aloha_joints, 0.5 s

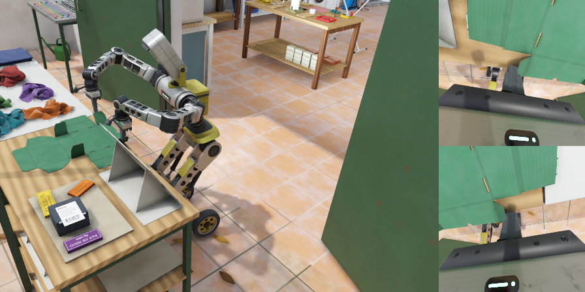R joints 123 52 -117 101 -66 82 38, 441 -238 72, -1 11 -99, 9 -99 -11, 0. L joints 108 39 -96 108 -73 85 73, 409 113 70, 1 -11 -99, 10 -99 11, 0. Torso joints 259. Base. Camera 919 1727 1114, -47 -69 -55, -84 54 6
[1.891, 0.687, -1.680, 1.882, -1.273, 1.479, 1.280, 0.00, 2.140, 0.907, -2.044, 1.759, -1.150, 1.429, 0.661, 0.00, 0.259, 0.000, 0.000, 0.000]

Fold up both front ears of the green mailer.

[1.843, 0.596, -1.636, 1.835, -1.247, 1.297, 1.321, 0.00, 2.088, 0.859, -1.981, 1.780, -1.012, 1.290, 0.705, 0.00, 0.258, 0.000, 0.000, 0.000]
